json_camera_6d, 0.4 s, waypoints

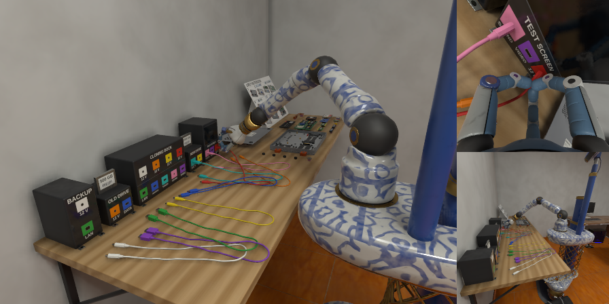R -32 -21 1394, -65 52 55, 9 -67 73, 2, tips 0 -10 132, 5 3 129, -9 6 132. Base. Camera 494, -4 -94 -34
{"arm": {"position": [-0.032, -0.021, 1.394], "rotation": [-0.754, -0.527, -0.392, 0.088, -0.673, 0.735], "gripper": 0.002, "thumb": [0.000, -0.010, 0.132], "index": [0.005, 0.003, 0.129], "middle": [-0.009, 0.006, 0.132]}, "base": [0.000, 0.000, 0.000]}

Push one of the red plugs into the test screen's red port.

{"arm": {"position": [-0.032, -0.020, 1.392], "rotation": [-0.751, -0.529, -0.395, 0.087, -0.673, 0.735], "gripper": 0.006, "thumb": [0.000, -0.013, 0.131], "index": [0.012, 0.007, 0.132], "middle": [-0.011, 0.006, 0.131]}, "base": [0.001, 0.000, 0.001]}
